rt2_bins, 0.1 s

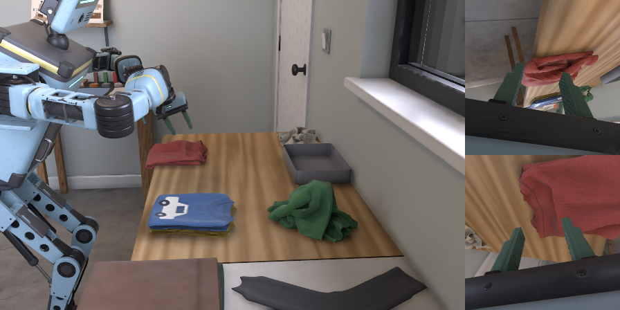R 524 -43 126, 34 26 -90, -94 1 -35, 52. L 394 181 96, 34 -57 -75, 91 1 41, 49. Base. Camera 621 -1550 602, 5 93 -36, 100 -5 0

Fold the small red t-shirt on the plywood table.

0 118 130 130 124 119 126 114 128 128 128 128 128 128 142 128 128 128
